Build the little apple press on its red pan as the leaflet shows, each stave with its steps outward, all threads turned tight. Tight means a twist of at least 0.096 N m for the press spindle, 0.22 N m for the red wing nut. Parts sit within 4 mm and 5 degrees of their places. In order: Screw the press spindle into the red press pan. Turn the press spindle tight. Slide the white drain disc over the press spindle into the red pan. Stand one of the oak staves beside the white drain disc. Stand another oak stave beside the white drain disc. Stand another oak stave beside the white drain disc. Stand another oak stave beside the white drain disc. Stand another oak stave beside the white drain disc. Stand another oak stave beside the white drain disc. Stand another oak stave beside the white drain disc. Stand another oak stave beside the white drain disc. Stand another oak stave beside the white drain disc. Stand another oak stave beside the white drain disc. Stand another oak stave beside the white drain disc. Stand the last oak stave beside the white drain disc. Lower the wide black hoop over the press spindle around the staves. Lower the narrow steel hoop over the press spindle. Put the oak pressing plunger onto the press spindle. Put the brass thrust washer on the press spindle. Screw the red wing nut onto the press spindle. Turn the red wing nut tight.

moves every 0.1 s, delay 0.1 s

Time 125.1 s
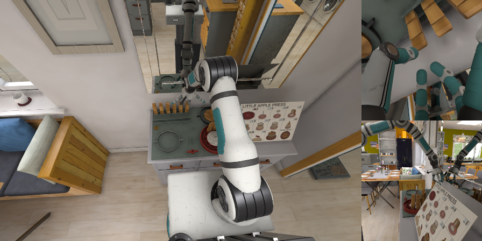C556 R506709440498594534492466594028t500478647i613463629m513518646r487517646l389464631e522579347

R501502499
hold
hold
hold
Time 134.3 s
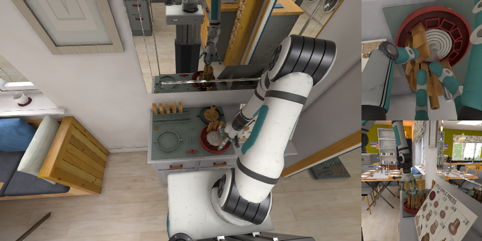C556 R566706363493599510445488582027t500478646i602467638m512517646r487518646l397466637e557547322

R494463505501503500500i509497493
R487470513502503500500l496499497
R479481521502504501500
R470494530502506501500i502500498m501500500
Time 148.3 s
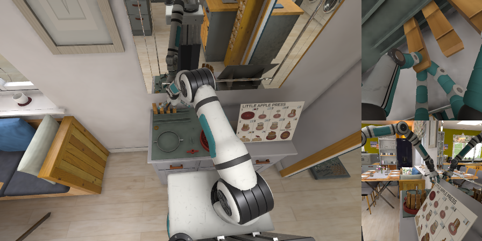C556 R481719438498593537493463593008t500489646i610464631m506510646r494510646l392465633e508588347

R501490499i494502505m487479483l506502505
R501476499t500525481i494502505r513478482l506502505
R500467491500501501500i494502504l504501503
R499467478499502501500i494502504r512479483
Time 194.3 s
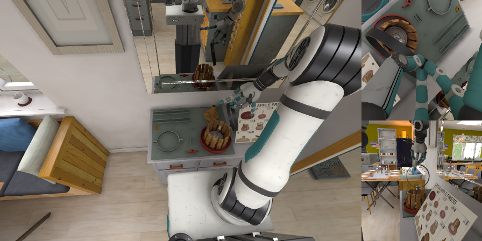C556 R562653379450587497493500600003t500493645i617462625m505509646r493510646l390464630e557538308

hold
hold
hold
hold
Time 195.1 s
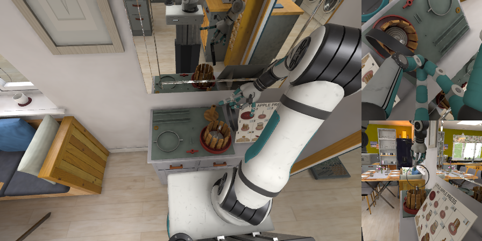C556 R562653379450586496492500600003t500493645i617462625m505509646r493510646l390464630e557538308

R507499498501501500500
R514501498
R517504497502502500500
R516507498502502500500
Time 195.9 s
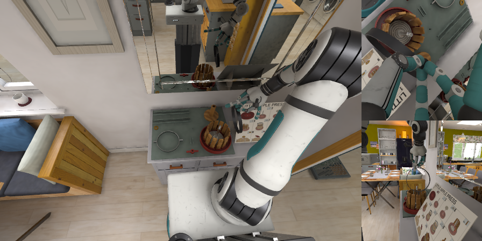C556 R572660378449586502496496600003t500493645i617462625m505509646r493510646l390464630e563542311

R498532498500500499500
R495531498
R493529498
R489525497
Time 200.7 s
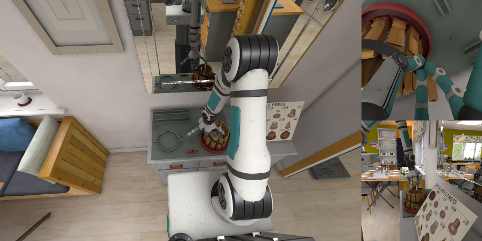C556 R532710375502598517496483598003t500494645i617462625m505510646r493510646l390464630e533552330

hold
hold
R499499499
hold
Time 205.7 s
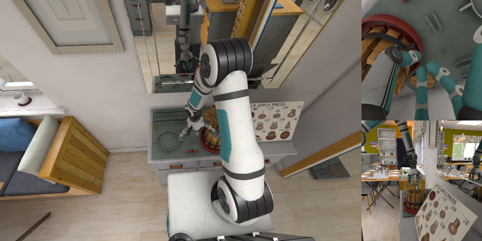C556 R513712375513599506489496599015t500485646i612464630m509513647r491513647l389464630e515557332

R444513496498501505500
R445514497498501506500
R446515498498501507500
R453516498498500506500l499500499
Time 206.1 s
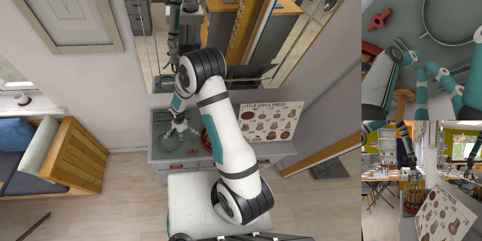C556 R488718374506600503491498600015t500485646i612464630m509513647r491513647l388463630e503565333

R462517498499500504500
R473520499499501503500
R483522499499501503500
R493524499
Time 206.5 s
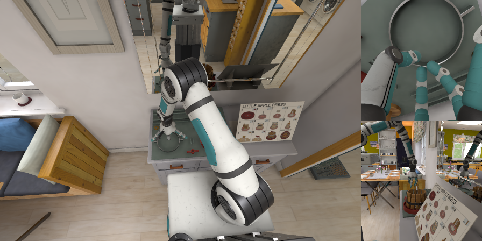C556 R472727374502600500492500600015t500485646i612464630m509513647r491513647l389464631e496574335

R499522499
R501513500
hold
R501499499
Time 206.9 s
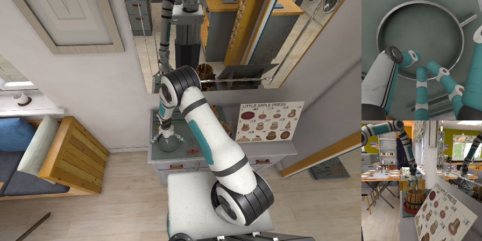C556 R471735373500600500492500600015t500485646i612464630m509513647r491513647l389464631e494579336

hold
Rt500498501m501500500r499501500
Rt500484506m509512505r490513505
Rt500453507i502499498m530541506r470541506
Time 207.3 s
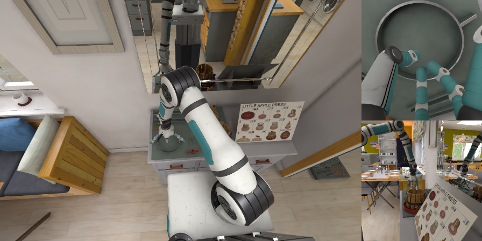C556 R471735373500600500492500600023t500480648i612464630m511515648r489516648l389464631e494579337

Rt500427496i501499498m547565494r455561496
Rt500425481i501500498m549568478r453564481
Rt500445474m534547474r466548474
Rt500471481
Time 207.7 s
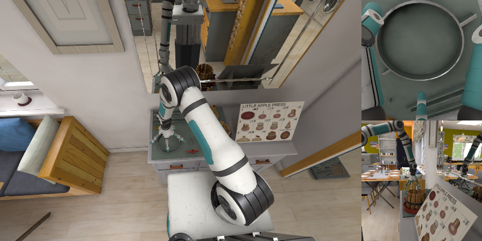C556 R471735373500600500492500600158t500395637i609465632m563587637r438585639l389464631e494579337

Rt500489491i503499496m506508491
Rt500491493m502503497r497504496
hold
Rt500499498
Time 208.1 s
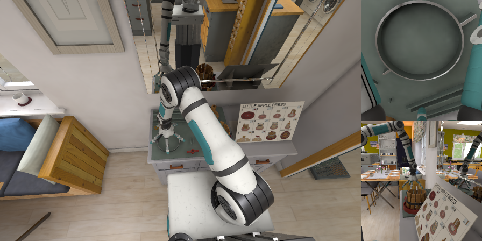C556 R471735373500600500492500600158t500383628i609465633m569595629r431596629l389464631e494579337

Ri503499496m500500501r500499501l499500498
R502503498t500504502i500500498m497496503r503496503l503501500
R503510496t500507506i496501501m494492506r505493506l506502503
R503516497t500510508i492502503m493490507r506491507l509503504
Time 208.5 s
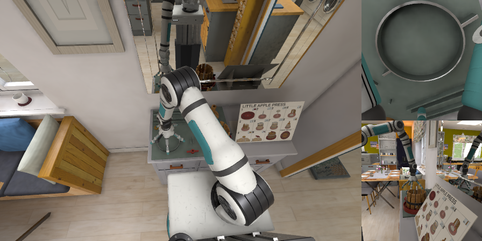C556 R471737373500600500492500600158t500386630i607466634m566591633r433592632l393465633e494581337

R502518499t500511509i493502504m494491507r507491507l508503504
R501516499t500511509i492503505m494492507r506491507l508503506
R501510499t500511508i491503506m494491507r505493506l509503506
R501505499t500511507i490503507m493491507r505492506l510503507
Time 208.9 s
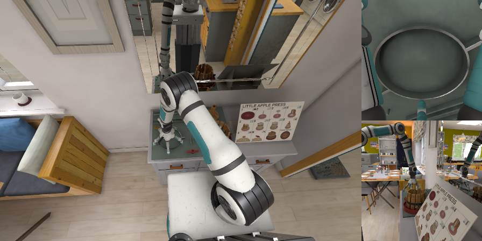C556 R472744373500600500492500600158t500400641i597469639m559581641r440582640l403469640e493587339

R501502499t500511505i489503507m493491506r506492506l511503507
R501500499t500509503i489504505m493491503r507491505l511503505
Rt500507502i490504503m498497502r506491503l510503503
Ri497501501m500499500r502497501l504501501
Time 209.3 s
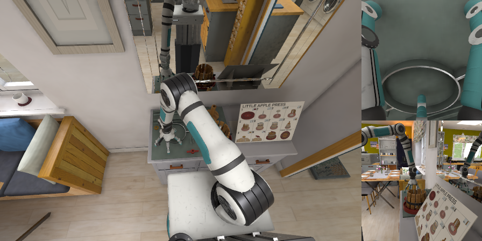C556 R472745373500600500492500600158t500413647i584473646m551571646r448572646l416473646e493588339

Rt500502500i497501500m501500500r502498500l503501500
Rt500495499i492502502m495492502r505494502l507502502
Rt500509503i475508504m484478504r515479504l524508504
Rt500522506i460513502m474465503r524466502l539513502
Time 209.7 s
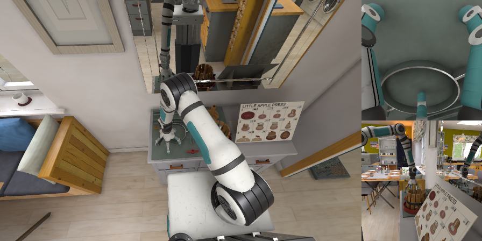C556 R472745373500600500492500600147t500414647i574476648m547565648r454563648l426476649e493588339

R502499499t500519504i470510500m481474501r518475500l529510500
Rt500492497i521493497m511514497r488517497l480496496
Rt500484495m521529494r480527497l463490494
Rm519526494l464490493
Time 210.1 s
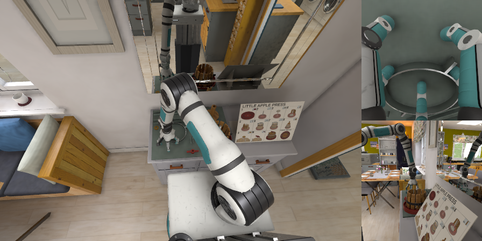C556 R472745373500600500492500600138t500419649i570477650m545562649r457559649l427476649e493588339

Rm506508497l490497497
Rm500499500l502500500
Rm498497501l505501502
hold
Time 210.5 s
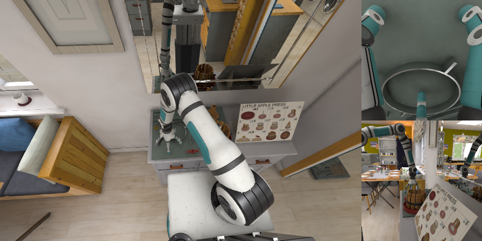C556 R472745373500600500492500600154t500415647i581474647m551570646r450568647l417473646e493588339

Rl502501501
hold
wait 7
R502491501t500496500i504499499m502503500r498504500l497499500
R503484503500501500500t500493499i507498498m504506499r496506499l493498499
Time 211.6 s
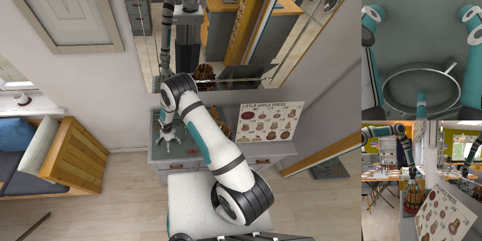C556 R472743373500600500492500600156t500414647i582473647m551570646r449569646l418474647e493587339

R507485509500502500500t500490497i509497497m506508497r494508497l491497497
R513489516500503500500t500493497i507498497
R519492525500506500500m502503498
R522493531500508500500l498499499
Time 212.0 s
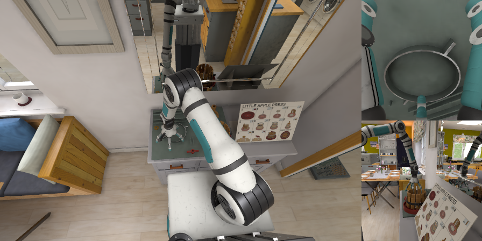C556 R477738380500600500498500600158t500404644i590471644m556577644r444577644l410471644e498584341

R521495530500505500500
R518497525500502500500
R510498514
hold
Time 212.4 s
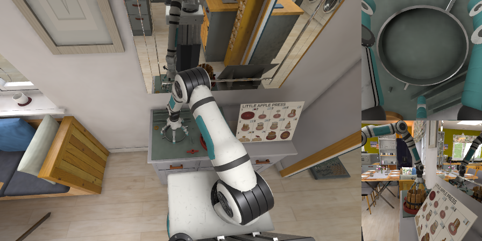C556 R484737391500600500503500600158t500404643i591471643m556577643r444577644l409470644e504586344

R501498499501500500500
hold
hold
R501507499
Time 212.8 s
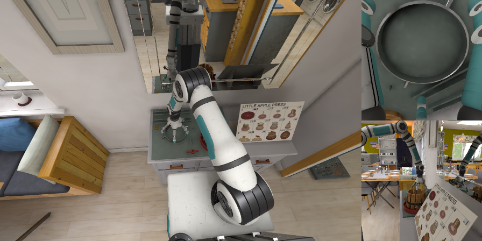C556 R484737391500600500503500600158t500404643i591471643m556577643r444577644l409470644e504586344

R500514499
R500515499
R501511499
R502506499
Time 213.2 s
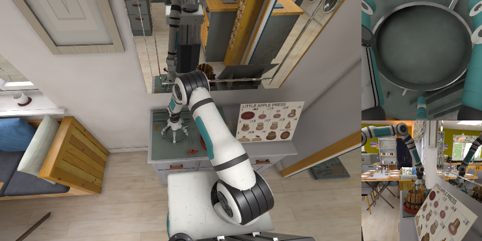C556 R484743391500600500503500600158t500404643i591471643m556577643r444577644l409470644e503591346

hold
hold
hold
R500500499t500506503i497501502m498497502r503497502l505502503
R500501499t500507503i494502503m496495503r504496503l506502503
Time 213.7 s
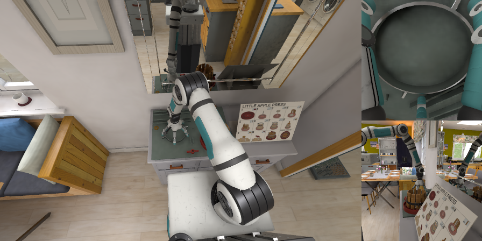C556 R484744391500600500503500600158t500405644i591471644m556577644r444577644l410471644e503592346

Ri491503503m494492503r503496503l506502503
R501501499i495501502m497496502r503496501l506502501
Ri497501500m498497502r503496500
Ri499500500m499498501r503496500l504501500
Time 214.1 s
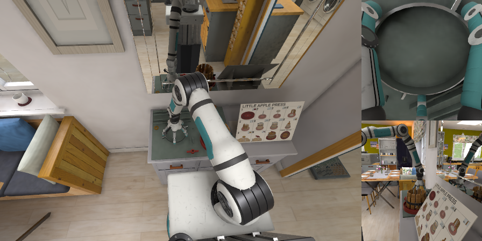C556 R483745391500600501503499600158t500411646i584473646m552572646r448571646l416473646e503592346

Rt500502500m498496500r500500501l499500500
Rt500503500
Rt500506502i489504503m495493503r506491503l510504503
Rt500517505i473509505m485480506r517476504l527509505
Rt500526506i461513505m477468506r524467503l539513504
Rt500523505i466511505m479472505r521471504l533511504
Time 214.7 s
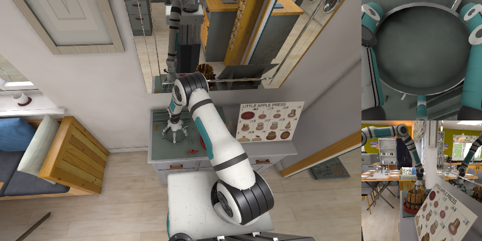C556 R483745391500600500503500600156t500413647i582473646m551570647r450569647l418473647e503592346

Rt500520504i469510505m482475505r519474504l530510504
Rt500518504i471510505m483477505r517476504l528509504
R501499499500500500500t500517504i473509505m484478505r516478504l526509504
Rt500516504i474509505m485479505r516479504l524508504
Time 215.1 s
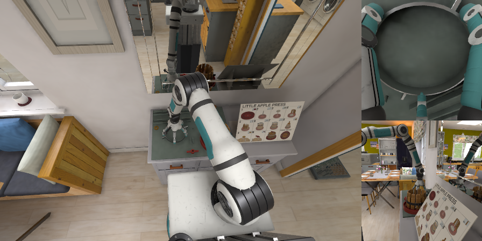C556 R483745391500600500503500600156t500413647i582473646m551569647r450569647l419473647e503592346

Rt500515504i476508505m486480505r515480504l523508504
R501497499i477508505m487481505r514481504l522508505
R501488499t500514503m487482505r514482504l521507504
R501476499
R501460499500502500500
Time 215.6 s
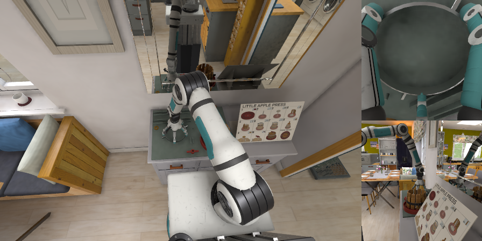C556 R484740391500600500503500600156t500413647i582473646m551569647r450569647l419473647e504588345

R502446499500504500500i478508505
R505439499500505500500
R509439498500506500500t501513504i479507505m488483505r513483504l520507504
R516446497500506500500
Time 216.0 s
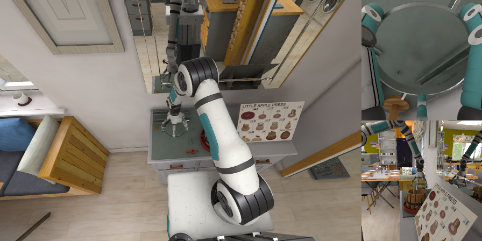C556 R485715391500600501511499599156t500413647i583473646m551570647r450569647l419473647e508568337

R523455495499505500500l519506504
R531466494499505500500t501514503i477508505m487481505r513482504l520507504
R539474493500506500500t501516504i474509505m485478505r515479504l524508504
R549481490500507500500t501517504i472510505m484477505r517477504l525508504
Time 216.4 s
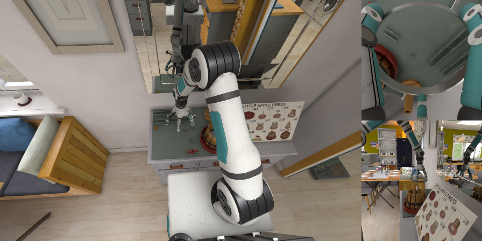C556 R498700388499600501519499598156t500413647i583473647m551569647r451569647l419473647e517555330

R557485489500508500500t501517504i474509505m484478505r516478504
R562486488499508500500t501516504m485478505r516479504l524507504
R564486488499508499500t501515504i475509505m485479505r515479504l523507504
R564487488500508499500
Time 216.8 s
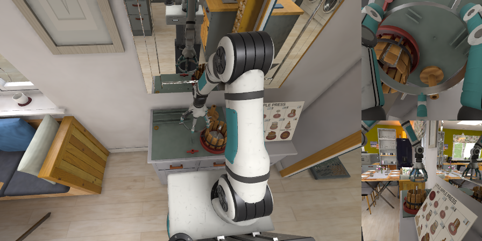C556 R524694384499600500531500595156t500413647i583473647m551569647r451569647l419473647e531548325

R562488488500507499500t501515504m486479505r515480504l522507504
R559493488500506499500t501515504i476509505m486480505
R553500490500506499500t501515503
R539513493500504499500t501515503
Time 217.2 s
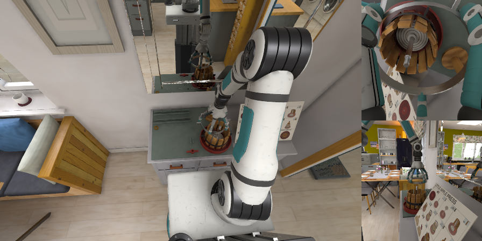C556 R549692379499600500540500591156t500413647i583473647m551569647r451569647l419473647e543545322

R524525496500503500500t502515503m486479505
R511531498t502515504i476508505m487480505
R503529498t502514504i477508505m487481505r514481504l521507504
R500516498500500499500t502513504i478508505m488482505r514482504l520506504
